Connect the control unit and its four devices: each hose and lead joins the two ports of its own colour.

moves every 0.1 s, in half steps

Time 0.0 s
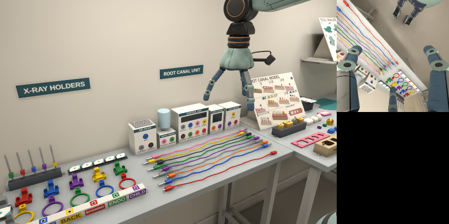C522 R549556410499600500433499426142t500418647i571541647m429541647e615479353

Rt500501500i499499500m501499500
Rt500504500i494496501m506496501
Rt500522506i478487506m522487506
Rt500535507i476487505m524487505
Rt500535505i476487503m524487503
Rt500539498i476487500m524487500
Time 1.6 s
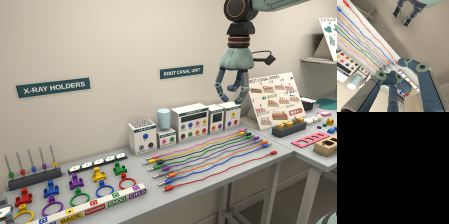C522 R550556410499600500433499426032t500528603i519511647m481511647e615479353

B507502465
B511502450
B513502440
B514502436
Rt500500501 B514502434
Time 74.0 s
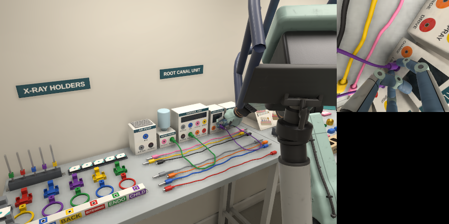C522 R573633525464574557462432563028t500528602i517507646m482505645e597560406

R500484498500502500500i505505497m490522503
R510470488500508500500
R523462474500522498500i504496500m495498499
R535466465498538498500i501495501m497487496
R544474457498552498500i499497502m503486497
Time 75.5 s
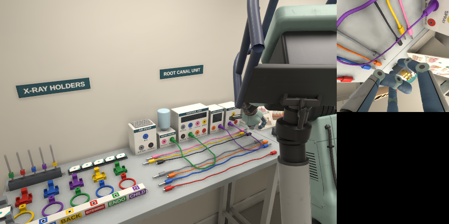C522 R606624498539579547552439560031t500528603i518510647m481510647e596551386

R542518476498550500500
R533520482498540500500
R522520489498526500500
R513520493498514500500
R505516497
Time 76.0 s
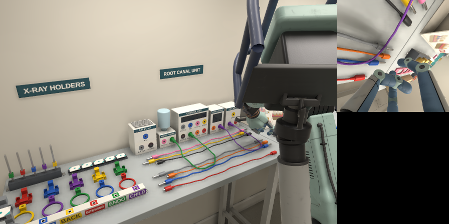C522 R616629493553580528571440537031t500528603i518510647m481510647e595554392

R502510498
hold
R500502500
hold
hold
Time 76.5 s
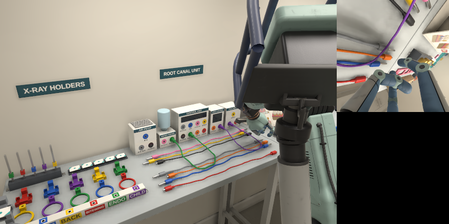C522 R616630492553580528571440537031t500528603i518510647m481510647e595554392

hold
R498514498497502507500
R495530497494504512500
R498536498
R500536498
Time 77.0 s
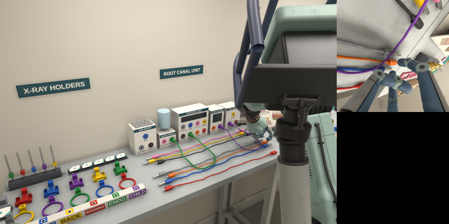C522 R615636492549583525574445537031t500528603i518510647m481510647e595554394

R500528498
R500520500
R500510500
R498504500
R498502500
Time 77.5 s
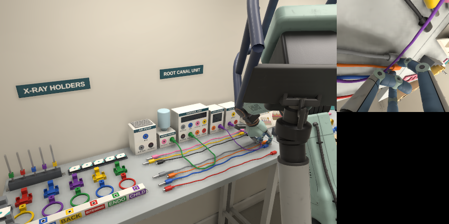C522 R615640492549583525574445537031t500528603i518511647m481510647e595555395

Ri501500500
hold
hold
hold
Ri496498500m504499500
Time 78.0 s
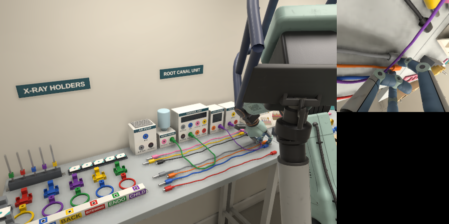C522 R615641492549583525574445537031t500528603i519510647m481510647e595555396

Ri484491494m516491494
Ri484491494m516491494
Ri484491493m516491493
Ri482492490m518492490
R500502500m518494490
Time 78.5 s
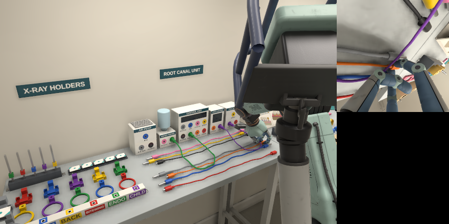C522 R615640492549583525574445537019t500528603i512503645m488503645e595555395

Ri482495490
Rm518496491
Rm518497491
Rt500500499
hold
hold
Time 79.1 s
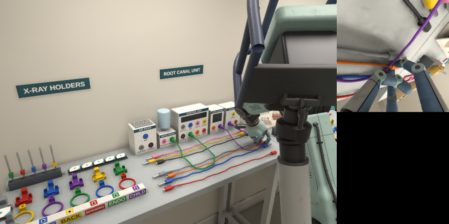C522 R615640492549583525574445537019t500528602i512503645m488502645e595555395

R502494498
R505482493
R507462486498498502500
R509446477498496502500
R513432466497486505500
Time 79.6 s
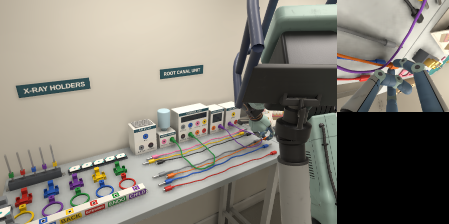C522 R617631488547584526574446540019t500528602i512502645m489502645e596553390

R515424456495472507500
R513422450492462510500
R509426451488454511500
R503432456486448511500
R494440464486444509500
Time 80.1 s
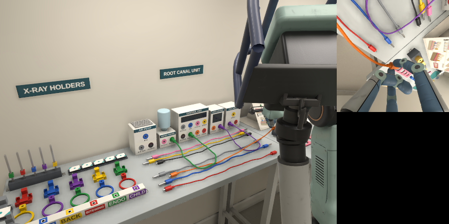C522 R618612477528590534559456568019t500528602i512502645m489502645e597547369

R483454477485444507500
R475464487487442507500
R466478502491442504500
R456488512494440501500
R445500527498440500500
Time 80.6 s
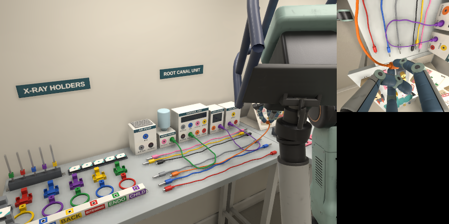C522 R610604475506594535516465592019t500528602i512502645m489502645e596547366

R437508537504444501500
R432518546511450502500
R431526550515454503500
R429534557517458504500
R430538561520462508500
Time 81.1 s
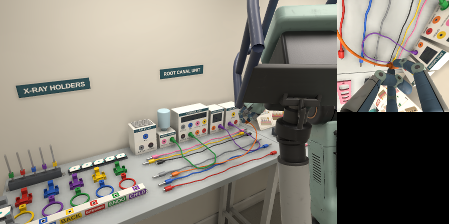C522 R589610490485589543471454584019t500528602i512502645m489502645e597548374

R429546565521466510500
R431548567518474508500
R437548565514484507500
R445544557510494506500
R459536544507500505500
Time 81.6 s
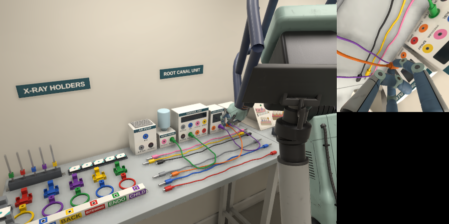C522 R572622507473582550461443572019t500528602i512502645m489502645e596552388

R471528533
R484520520
R490512512
R497506507
hold
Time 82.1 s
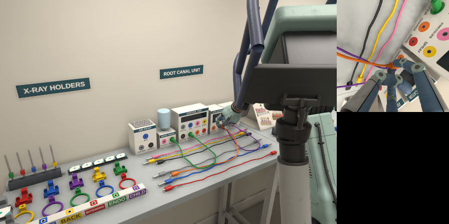C522 R569625511472581552462442572019t500528602i512502645m489502645e595554394

R500502500
hold
R500500500
hold
R500502500
R493512504
R488524509500502500500
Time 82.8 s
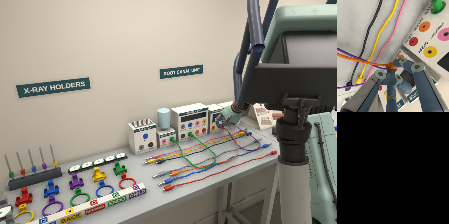C522 R569626511472581552462441572019t500528602i512502645m489502645e595555395

R485528514
R485526514498502500500
R490516510500502500500
R495508507
R497504505
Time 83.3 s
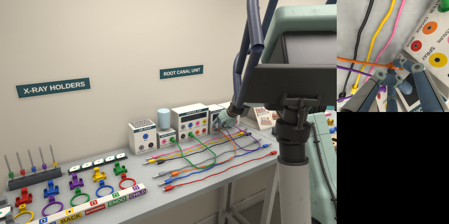C522 R565632514473581552463442572019t500528602i512502645m489502645e594557399

hold
hold
hold
hold
R500500502
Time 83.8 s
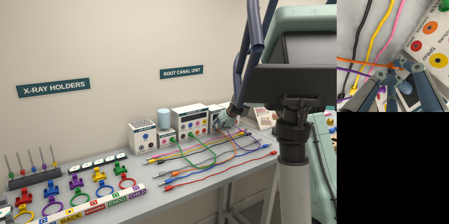C522 R565632515473581552463442572019t500528602i512502645m489502645e594557399

R499500504
R497500505
R495498505
R495498507
R495500507
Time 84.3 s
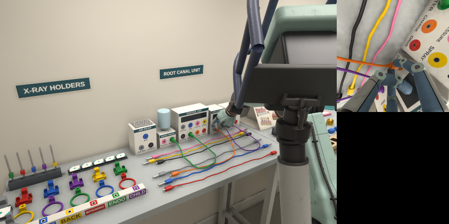C522 R564632516473581552463442572019t500528602i512501645m489501644e594558400

R496502509
R494500510
R496500509
R495500507500500500500
hold
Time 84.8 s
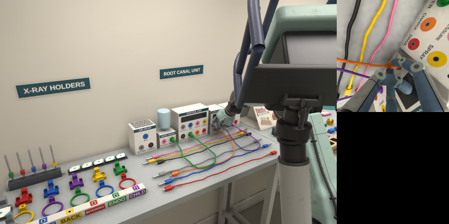C522 R564632517473581552463442572019t500528602i512498644m489498644e593558402

hold
hold
R495504507
R492504512502500498500
R491504514509500486500
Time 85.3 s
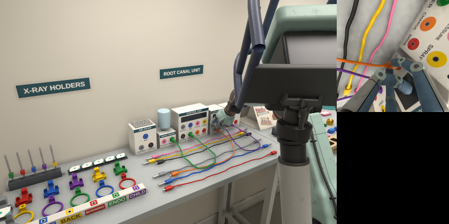C522 R564632518474581552463442573019t500528602i512497643m489497643e593559402

R489504515516502472500
R489504515519502467500
R489502515518500471500
R489502517505500493500
R492502518490500519500
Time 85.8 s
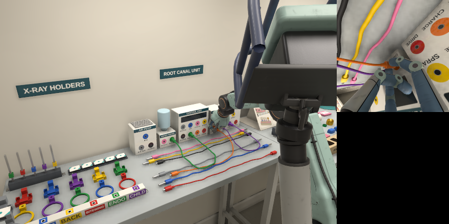C522 R562632519491579561450444566020t500528602i512492641m489495642e590559401

R494504520483500533500
R494504518484500536500
R493504516483498535500
R493504516485498532500t500498496
R491504514498500509500t500497496
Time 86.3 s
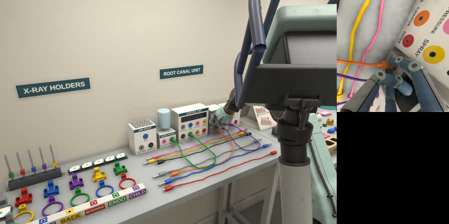C522 R562632522467581548468442575020t500527599i511491641m489496642e594562407

R490504510509500484500t500497497
R494504501510500481500t500501502
R501504494t500503505
R501504494t500503505
R500502498
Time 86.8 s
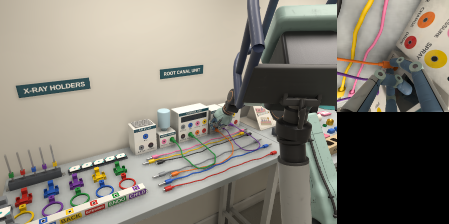C522 R562632521474581552463442573019t500527601i512494642m489498643e593560404

hold
hold
Rt500500499i510506499m491505499
hold
Rt500500501i510505499m490505499
R500500500t500500501i511506501m491507498
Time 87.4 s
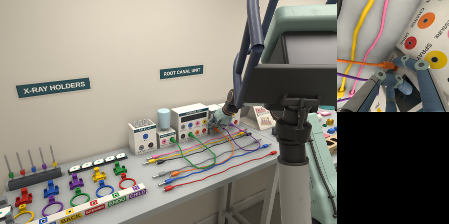C522 R562632520474581552463442573026t500528601i518500641m484501642e593560404

Ri509506503m490509500
Ri511508505m488513502
Ri508508505m489514505
Ri505507505m496512505
Ri500506504m505508504
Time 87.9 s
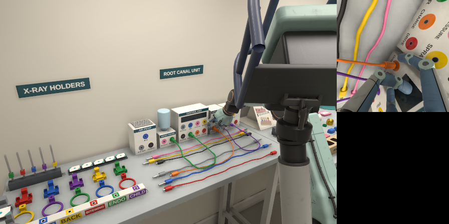C522 R562632520474581552463442573041t500529602i529504645m473507642e593560404

Ri494504502m513505503
Ri489502499m515504502
Ri489502498m515504501
Rm510504500
R502506500m501505500
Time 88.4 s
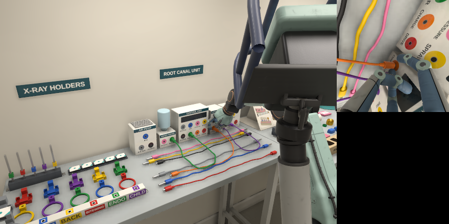C522 R562632520474581552463442572029t500528602i526503647m488505644e593560404

R507508494500498500500m490505500
R511510487502498502500m488501498
R515510482m486498498
R511504483m495500501
R505502493500498500500m502502503
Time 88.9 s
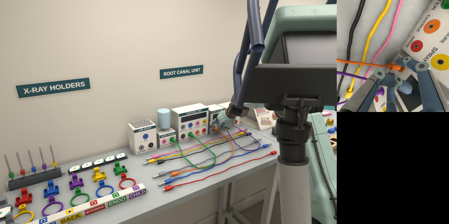C522 R564634516472580553463440571034t500528602i519507645m475507642e594558400

R502502498m506503504
Rm506502502
Rm504501501
hold
hold
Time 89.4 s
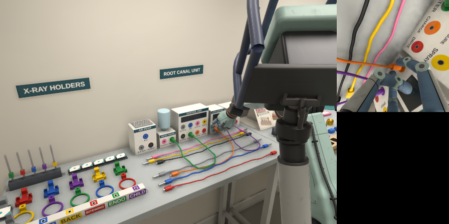C522 R565634516472580553462440571030t500529602i518506645m481510646e594558400

Ri483497496m514493497
Ri483495495m516491494
Ri484494494m516491493
Ri483493491m519491489
Ri482494491
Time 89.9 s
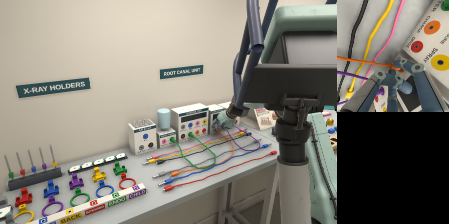C522 R564634516472580553462440571020t500528602i511503645m488505646e594558400

Ri482495491m518493490
hold
Rt500500499
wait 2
R497498505
R492494512502500498500
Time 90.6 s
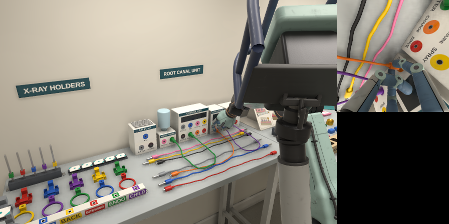C522 R564633517472580553462440571019t500528601i511500645m487502645e594558401

R489496517509502486500
R490500519514502472500
R487500517519500465500
R489502517518500469500
R491500516505500495500
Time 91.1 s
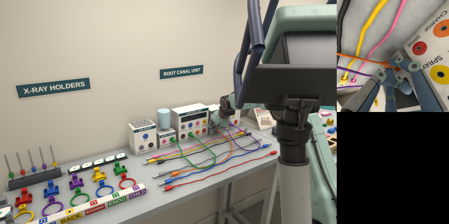C522 R562633519490578561449443564020t500528601i511492642m488496643e591558401

R493500516490500521500
R494500518485500532500i482508494
R492502518483498535500
R491502516482498537500t500500501i483510496
R493502514485500532500i483511496
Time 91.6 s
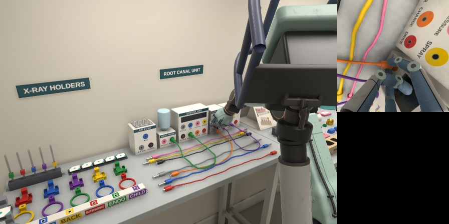C522 R562633521467581549466441574022t500528601i510489641m488495643e593561406

R490502512499500506500t500499500i484511496
R488502511511500485500
R493502504511500483500
R501504496
R501504494t500501500
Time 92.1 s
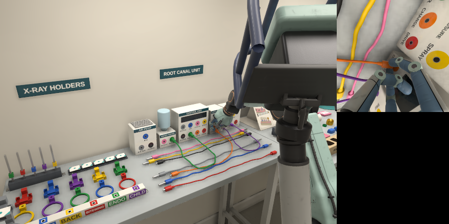C522 R562633520473580553462441571019t500527601i511493642m489499644e593560404

R500502498i483507494m517499492
Ri483505493m517497491
Ri483504493
Rt500500501
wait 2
R496498501
R497496503
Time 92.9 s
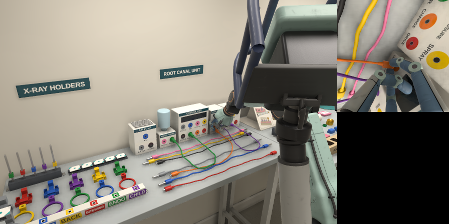C522 R562633520473580553462441571019t500528602i511494643m488499644e593560404

R497494503
R497494505
R495494505
R495496507
R495498507
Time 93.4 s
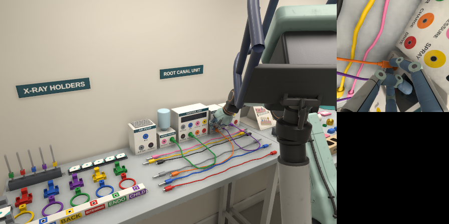C522 R562632521473581552462441571019t500528602i511493643m489497643e593560404

hold
hold
Ri510506500m491506499
Ri510506499
Rm490505499
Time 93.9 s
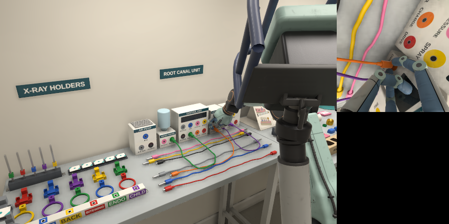C522 R562632521472580553463441571025t500528602i518498642m485498640e593560404

Ri513505501m491506499
Rt500500498i508503502m490509500
Rt500500499i510505504m488513503
Ri508507505m485517507
R497498505i505507505m491516507
